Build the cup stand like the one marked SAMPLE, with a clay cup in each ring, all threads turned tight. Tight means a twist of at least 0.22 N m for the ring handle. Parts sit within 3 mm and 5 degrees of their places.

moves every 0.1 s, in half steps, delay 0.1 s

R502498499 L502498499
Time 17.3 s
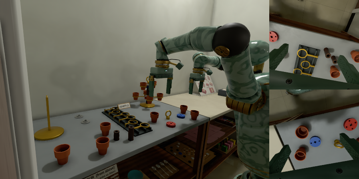C511 R602546489500600500421500439110e663497525 L530536421500600500421500438110e564480358

R508498504500504500500
R515498512500508500500
R533498526500518500500
R552498543500530500500 L500500500
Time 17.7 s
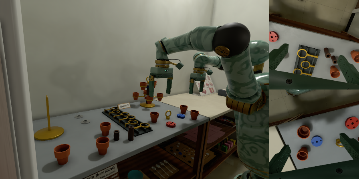C511 R605546491500600500417500444110e667497528 L530536421500600500421500438110e564480358

R571496560500544500500
R583494570500556500500
R589494574500562500500
R589494574500566500500
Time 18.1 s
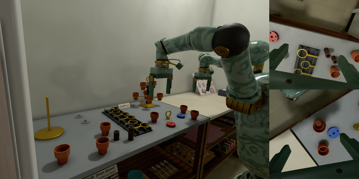C511 R621545504499600500403499478110e685499537 L530536421500600500421500438110e564480358

R589494574499568498500
R589494574501568497500
R586494573501568497500
R589494574502568499500
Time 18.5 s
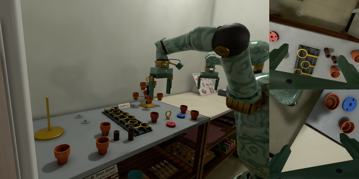C511 R639545519500600500403500526110e707501541 L530536421500600500421500438110e564480358

R589494576500568500500
R589492576500564500500
R583494572501558497500
R576494562501550497500
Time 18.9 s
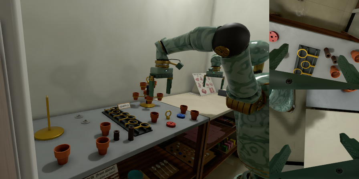C511 R655544533499600499422500562110e723505540 L530536421500600500421500438110e564480358

R560496548502536499500
R540496534502524499500
R519496518
R507498508
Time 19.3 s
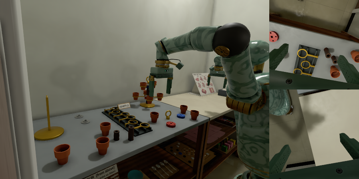C511 R666543542499600500438500579110e735508537 L530536421500600500421500438110e564480358

R503498501500500500500
hold
hold
R499500498
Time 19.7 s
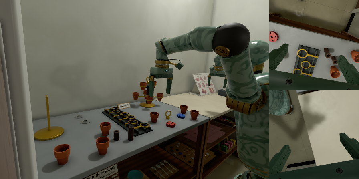C511 R667543542499600500439500579110e736508537 L530536421500600500421500438110e564480358

R499498498 L501498497
R501490497e498496501 L501490497e506488500
R501478497e499484498 L503478497e509472501
R503466497e500470494 L503466497e508460499
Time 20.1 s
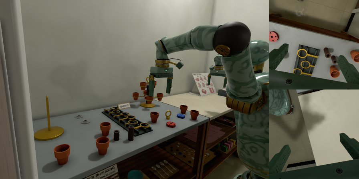C511 R667542542500600500439500579110e735508537 L530535421500600500422500438110e565479358

R503456497503500501500e501458491 L503456497503500501500e508454499
R501446497e500452489 L502448499e509450501
R502448499e498452490 L502448499e507450502
R500452500e498452490 L502450499e504452501
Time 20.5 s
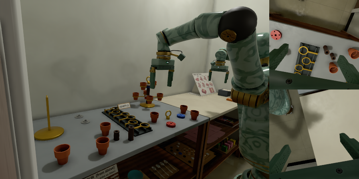C511 R667532542499600501439499579110e736500535 L530525421500600501422500438110e567470358

R500454500e498452490 L502454499e503454501
R501456497e498454490 L499456498e501456502
R502454499e500454489 L500456500e501456502
R500458500e501456491 L502458499e500458500
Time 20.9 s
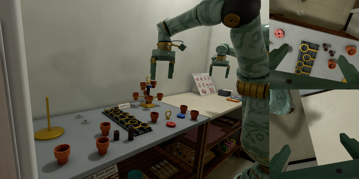C511 R667521542499600501439499579110e735487532 L530515421500600501422500438110e568457358

R500460500e498454490 L502458499e500458500
R500458500e498454490 L500458500e501456502
R500458500e498454490 L500458500e501456502
R500456500e498452490 L500456500e501456502
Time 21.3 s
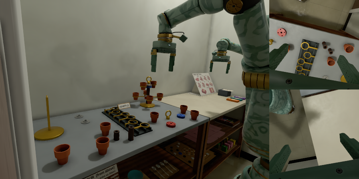C511 R667513542499600501439499579110e735478530 L530506421500600501422500438110e568448358

R499456498e498452490 L500454500e501458502
R500460500e499456492 L500460500500500500500e499460503
R500460500e497456492 L500460500e499460503
R500458500500500500500e497454492 L500460500e499460503
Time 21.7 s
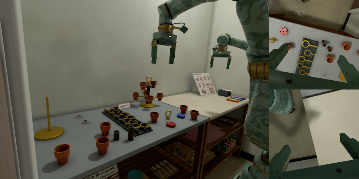C511 R667504542499600501439499579110e735468529 L530497421500600500422500438110e568440359

R500464500e497458492 L500464500500500500500e497462503
R500476500e499466496 L498474501e494468502
R499490503e499482498
hold
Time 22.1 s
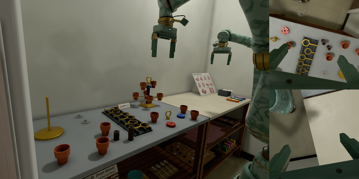C511 R667499542500600500439499579110e735462528 L530492421500600500422500438110e567434359

hold
L500496500500500500500
R501496497500500500500
L502498499
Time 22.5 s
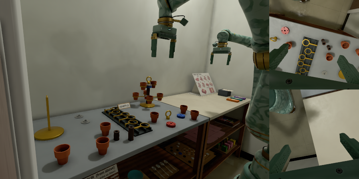C511 R667499542500600500439499579110e735462528 L530492421500600500422500438110e567433359

B501502499
B504505498
B508510496
B512515494
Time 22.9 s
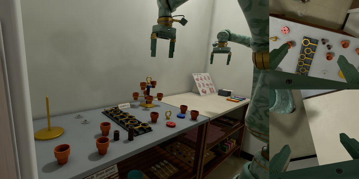C511 R665499542499600500439499579110e733461527 L528492422500600500421500439110e564433360

B516520492
B520524490
B523528489
B525531487
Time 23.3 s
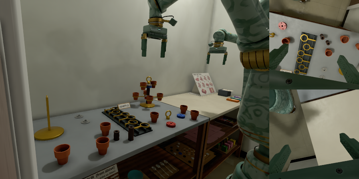C511 R656499543499600500441499581110e724461526 L516492426500600500419500441110e551433363

B526533486
B529536485
B530537485
B530537485
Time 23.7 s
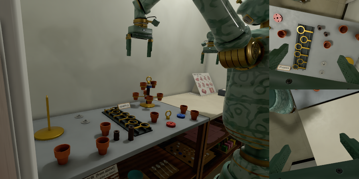C511 R643499544500600500445499583110e710461524 L498492433500600500417500444110e531433369

B530537485
B529536486
B528534486
B526532487
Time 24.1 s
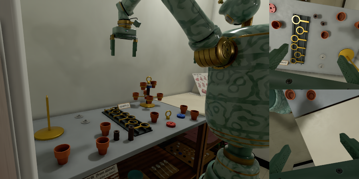C511 R630499546500600500448499586110e696461523 L480492441500600500415500448110e510433376

B523529488
B520526489
R504498498 B518522491
B514518493
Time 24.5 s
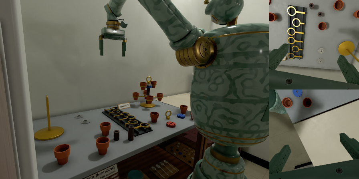C511 R620499547500600500451500587110e685461523 L467492448500600500413500450110e495433381

B511513495
B507508496
hold
hold
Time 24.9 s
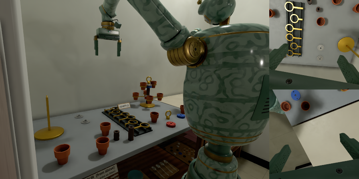C511 R616499548500600500452500588110e682461523 L462492450500600500413500451110e490433383

hold
hold
hold
E503500
